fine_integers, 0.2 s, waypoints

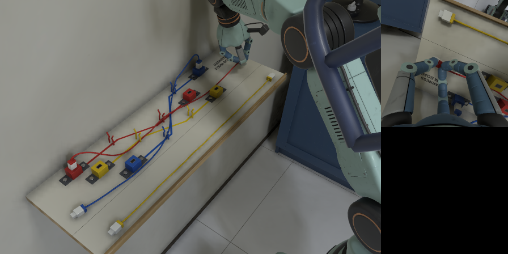R 473 -337 42, -17 -23 -96, 21 94 -26, 9, tips 0 -24 147, 7 -3 139, -6 -2 139. Base. Camera 65 558 728, 39 -60 -70, -84 -55 0
47336,-33658,4186,-3558,-29489,3750,865,0,-2355,14750,653,-250,13897,-606,-215,13913,0,0,0

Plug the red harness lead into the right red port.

46687,-35040,5386,-3559,-29490,3752,1349,0,-2290,14773,-956,-522,12811,955,-484,12882,7,-1,0
